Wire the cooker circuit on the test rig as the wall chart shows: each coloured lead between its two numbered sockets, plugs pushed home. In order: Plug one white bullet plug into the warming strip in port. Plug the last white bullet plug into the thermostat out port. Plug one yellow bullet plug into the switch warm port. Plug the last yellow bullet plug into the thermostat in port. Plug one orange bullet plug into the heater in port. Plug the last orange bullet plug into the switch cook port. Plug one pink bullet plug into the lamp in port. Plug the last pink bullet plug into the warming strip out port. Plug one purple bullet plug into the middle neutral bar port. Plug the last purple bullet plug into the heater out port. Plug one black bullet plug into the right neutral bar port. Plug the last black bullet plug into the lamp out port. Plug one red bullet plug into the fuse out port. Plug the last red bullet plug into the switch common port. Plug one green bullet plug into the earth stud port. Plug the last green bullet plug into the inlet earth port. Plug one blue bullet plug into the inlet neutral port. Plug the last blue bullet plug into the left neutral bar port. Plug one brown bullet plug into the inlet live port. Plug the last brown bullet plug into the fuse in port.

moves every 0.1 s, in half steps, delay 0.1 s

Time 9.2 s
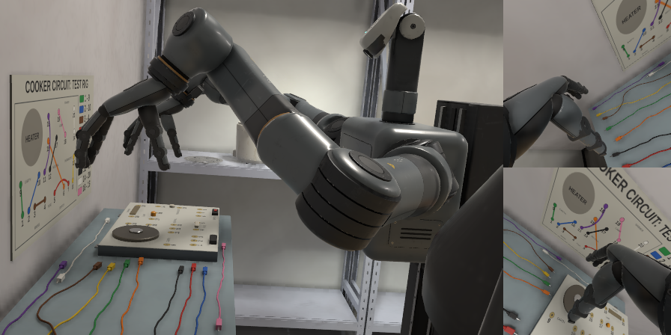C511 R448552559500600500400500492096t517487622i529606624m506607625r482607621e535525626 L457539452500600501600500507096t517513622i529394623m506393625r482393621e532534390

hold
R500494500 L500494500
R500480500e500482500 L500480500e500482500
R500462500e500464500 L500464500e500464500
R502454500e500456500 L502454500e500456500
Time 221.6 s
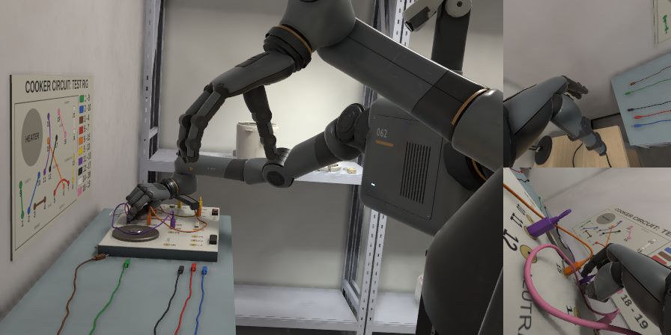C511 R425608609439570463476439425003t514534623i525562625m506544572r487540565e530564604 L498527421500600501594500535096t517513622i529394623m506393625r482393621e588523382

Ri500501500
Rt505493502i500499501
hold
R502502500
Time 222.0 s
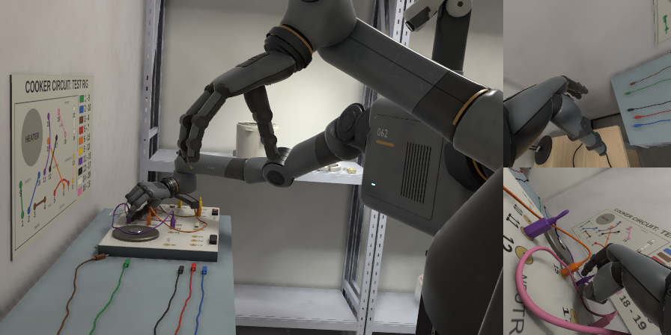C511 R425607609438570463476439425006t518531623i525564625m506544575r487540567e530563604 L498527421500600501594500535096t517513622i529394623m506393625r482393621e588523382

R508484497
R513462494500502498500t501494501
R516446486502510500500t498499500e582522537
R521442477504518499500t497504499
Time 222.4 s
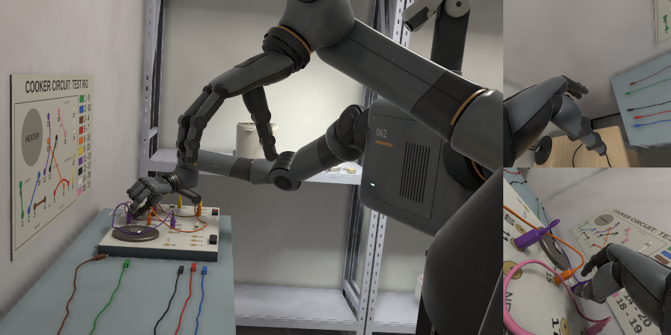C511 R427602608438570465474440425012t520525624i525563625m506544575r487540567e536566606 L498528421500600501594500535096t517513622i529394623m506393625r482393621e588523382

R526446468506522499500t497505499
R530454456510528499500
R534462441512534496500
R534470439508534499500e585446549
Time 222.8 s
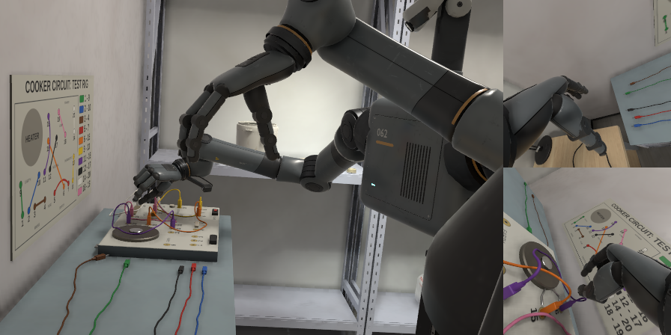C511 R433592601435574482458446428007t517530624i525563625m506544575r487540567e557568615 L498527421500600501594500535096t517513622i529394623m506393625r482393621e588523382

R527480450506526499500e554436541
R523490459504518499500e532456524
R517492459502516500500e524504499
R517494459504516497500e525556472
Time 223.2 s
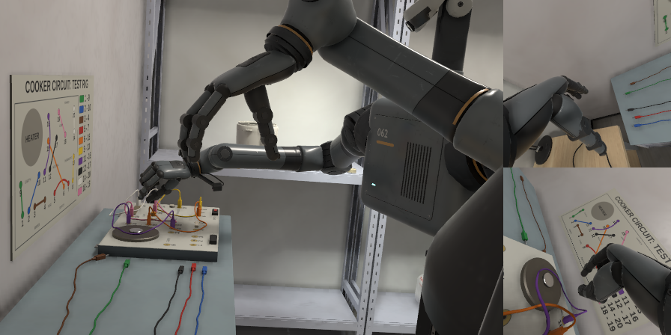C511 R439588592435576498444450434007t517530623i525563625m506544575r487540567e570557624 L498527421500600501594500535096t517513622i529394623m506393625r482393621e588523382

R520492457506520497500e523596444
R527494448507528495500
R534494435509536495500
R536496426511542492500
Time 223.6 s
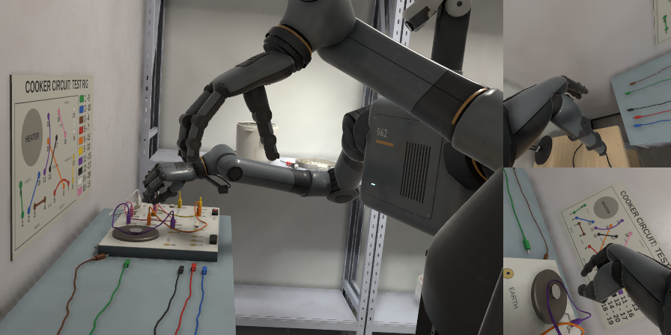C511 R445587582438578512432454443007t517530623i525563625m506544575r487540567e575574613 L498527421500600501594500535096t517513622i529394623m506393625r482393621e588523382

R541500418511546488500
R542504411508548487500
R544508411508550485500
R544516411508550485500
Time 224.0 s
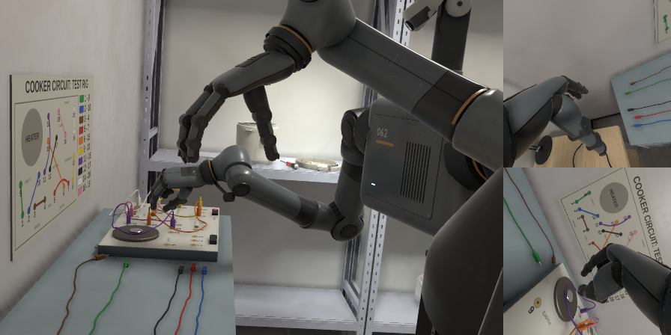C511 R454587565453581535413463468007t517530623i525563625m506544575r487540567e573594588 L498528421500600501594500535096t517513622i529394623m506393625r482393621e588523382

R544522411506548483500e456522413
R543534415504548481500e451512434
R540548422502548482500e443502455
R532562439502544484500e448496475
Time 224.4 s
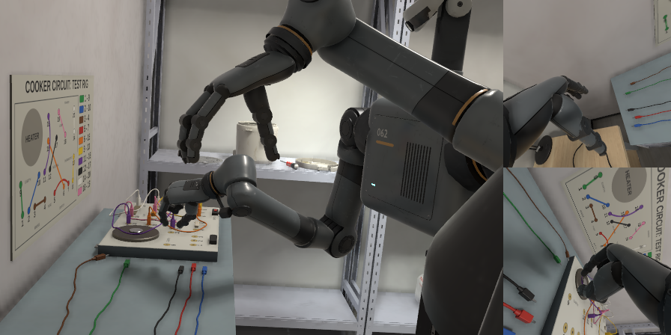C511 R465592547479584550403475501007t517530623i525563625m506544575r487540567e565599569 L498528420500600501594500535096t517513622i529394623m506393625r482393621e588523382

R523574463502540486500e468496474
R514574484500528488500e493500477
R506560497
R503540504
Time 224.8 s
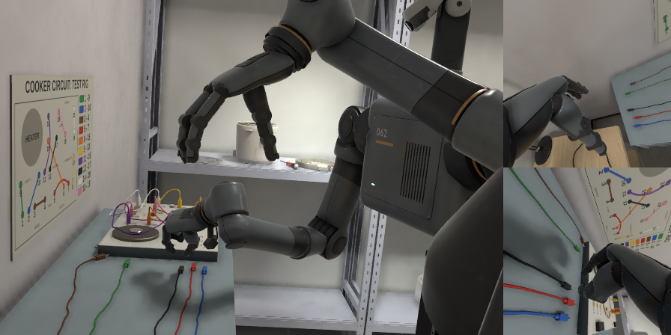C511 R470607540499585553405483525007t517530623i525563625m506544575r487540567e559599563 L498528421500600501594500535096t517513622i529394623m506393625r482393621e588523382

R502518502
hold
R500500500500500500500
hold
hold
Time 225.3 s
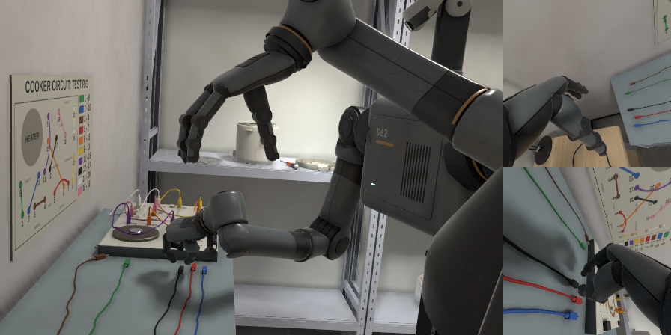C511 R470611540499585553405484525007t517530623i525563625m506544575r487540567e560599563 L498528421500600501594500535096t517513622i529394623m506393625r482393621e588523382

R500502500
R500510502
R502518502
R502522502e504500512
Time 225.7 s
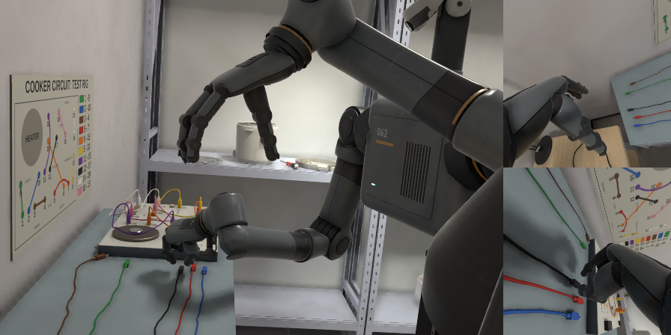C511 R470612540499585553405483525007t517530623i525563625m506544575r487540567e560599564 L498528421500600501594500535096t517513622i529394623m506393625r482393621e588523382

R500520502e498498516
R500516502e500498512
R500512502
R500508500
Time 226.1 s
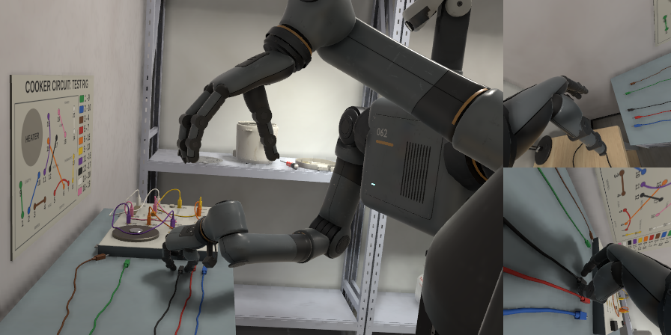C511 R471616541499585553405483525007t517530623i525563625m506544575r487540567e561599566 L498527421500600501594500535096t517513622i529394623m506393625r482393621e588523382

hold
hold
Ri500499499
Rt502501500i500495499
Rt501503501i499494500
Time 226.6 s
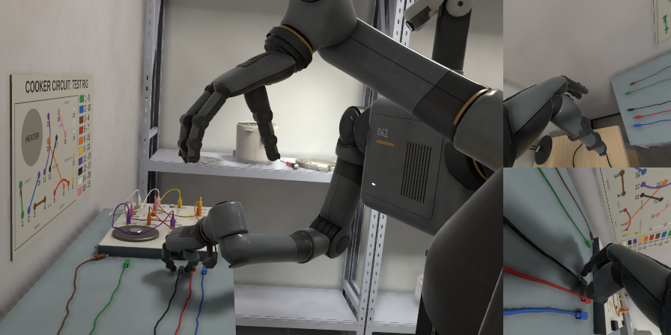C511 R471616540499585553405483525006t515531623i525562625m506544575r487540567e561599566 L498528421500600501594500535096t517513622i529394623m506393625r482393621e588523382

hold
Rt501505500i499494500
Rt501507499i499492499
Rt501507500i499491499
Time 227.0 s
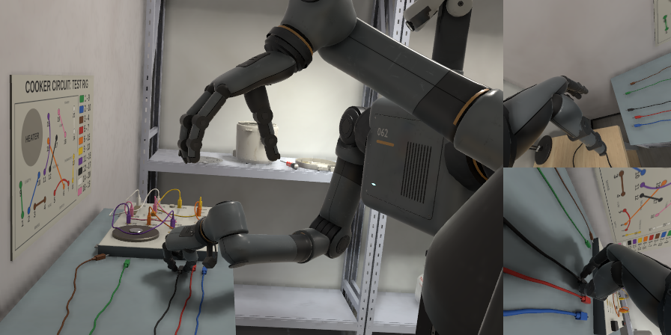C511 R471616540499585553405483525002t516533624i525559626m506544575r487540567e561599566 L498528420500600501594500535096t517513622i529394623m506393625r482393621e588523382

Rt501505499i499492497
Rt503514495i499484493m500500497r500500497
Rt504522491i498476488
Rt504522490i498474486m500500497r500500497
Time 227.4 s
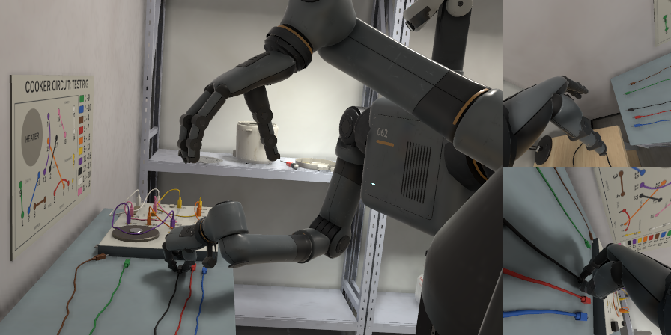C511 R470616540498585553405483525000t515537623i524557626m506544573r487540565e561599566 L498528420500600501594500535096t517513622i529394623m506393625r482393621e588523382

Rt505522491i498473487m500500497r500500497
Rm500500497r500500497
Rt508521492m500500497r500500497
Rm500500497r500500497
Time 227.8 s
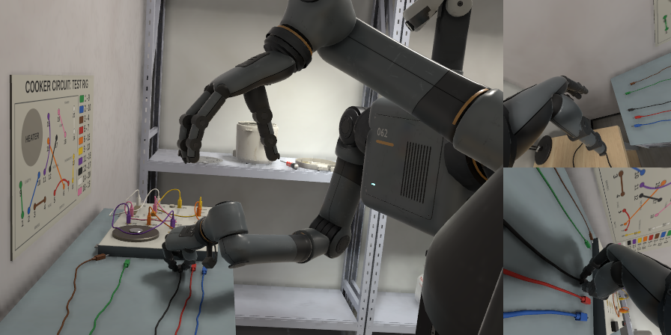C511 R470616540498585553405482525000t512539622i524556626m506544569r487540561e561599566 L498528421500600501594500535096t517513622i529394623m506393625r482393621e588523382

hold
Rm500500497r500501497
hold
R502502502t509521492m500500497
R502480500m500501498r500501499
R500452500498498502500
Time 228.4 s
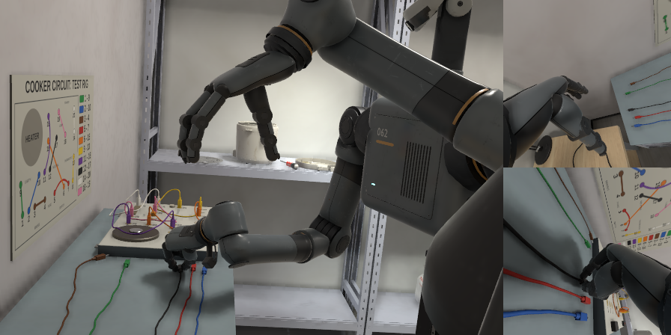C511 R470616540499585553405483525000t513538623i524556626m506544565r487541557e561599566 L498528421500600501594500535096t517513622i529394623m506393625r482393621e588523382

R497424508491494507500t509516495i499480491r500501499
R499412522484488512500t509510498i499486495
R498416543472482516500t508511497i499485494
R494424563464478517500t506516495i498483493
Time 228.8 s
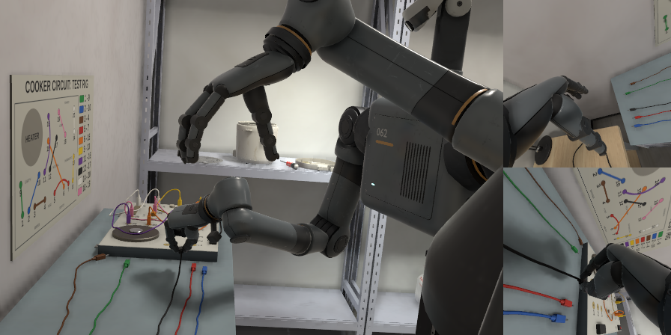C511 R470602542492588547404480521000t515536624i524555626m506545563r486543556e561599567 L498528420500600501594500535096t517513622i529394623m506393625r482393621e588523382

R492440578460474516500t505519493i499481491e552494554
R490454588457474512500t505521492i498479490e553492549
R486468593454476506500t505523491i498477489e542490539
R485476595454476502500t506525490i498475488e523490533
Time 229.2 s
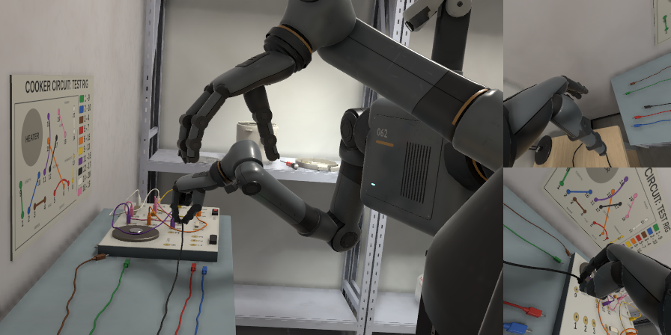C511 R467589557477596516404475511000t516536624i524555625m506545563r486543556e570598578 L498527421500600501594500535096t517513622i529394623m506393625r482393621e588523382

R483484597455476498500i498475487
R481490597456476492500
R481494597458476486500t508524490
R479498598459476481500
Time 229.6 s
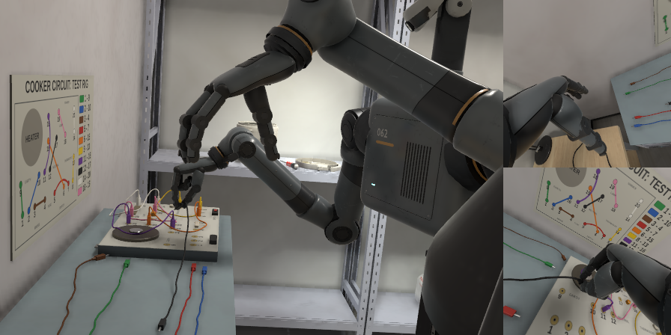C511 R464585577480596480402479501000t514536623i524555625m506545563r486543556e571595586 L498527421500600501594500535096t517513622i529394623m506393625r482393621e588523382

R477504598461476477500
R477510598464476473500
R478520592468478470500
R477532584473480467500
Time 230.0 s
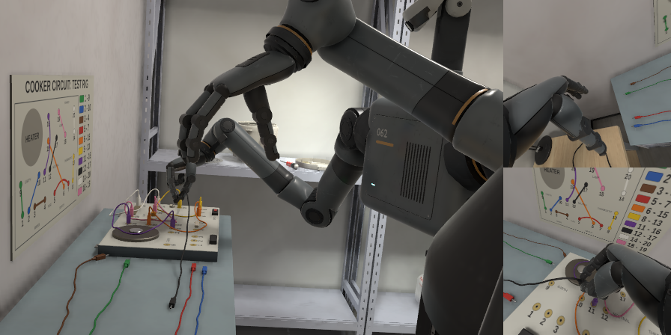C511 R459586597502588452401495486000t514536623i524555625m506545563r486543556e556586597 L498527421500600501594500535096t517513622i529394623m506393625r482393621e588523382

R481548567480482468500
R487560550486484472500
R494560527493490481500
R499548510
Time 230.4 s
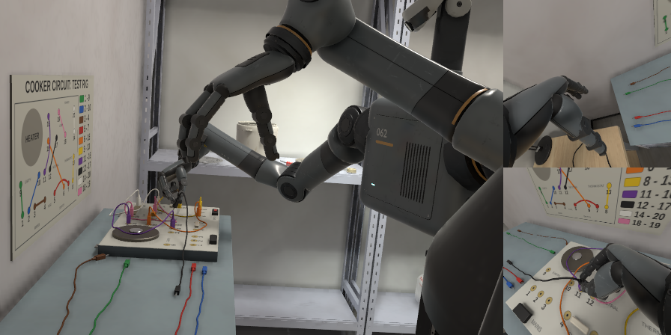C511 R456595611530575440405514470000t514536623i524555625m506545563r486543556e540571605 L498527421500600501594500535096t517513622i529394623m506393625r482393621e588523382

R502528502
R502510502t509522492i498477489
Rt509515495i499484493
R500502500t509512496i499487495
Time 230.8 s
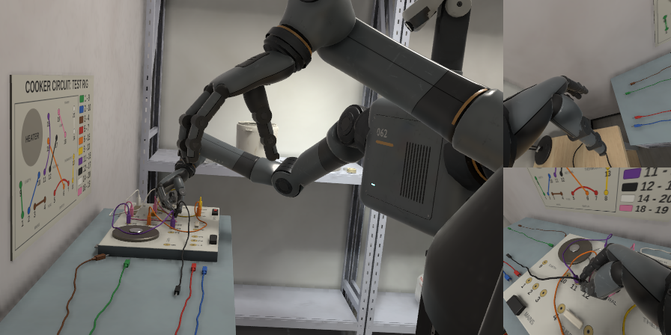C511 R456602613533573440406517469000t514536623i524555625m506545563r486543556e537570605 L498527421500600501594500535096t517513622i529394623m506393625r482393621e588523382

hold
Rt506513496i499487495
Rt504514496
hold
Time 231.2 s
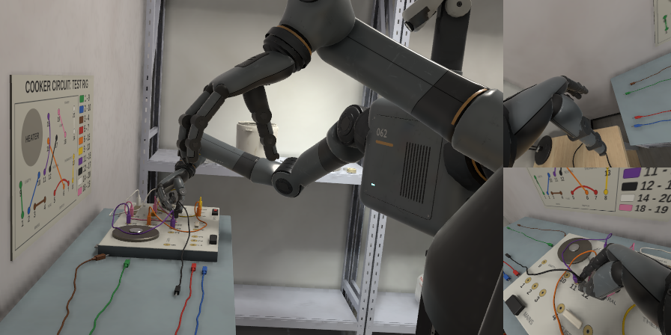C511 R456602613533573441406517469000t518535624i524556626m506545563r486543556e537570605 L498528421500600501594500535096t517513622i529394623m506393625r482393621e588523382

hold
R500502502499500504500t503514496
R499504504495500509500
R499504504493500511500
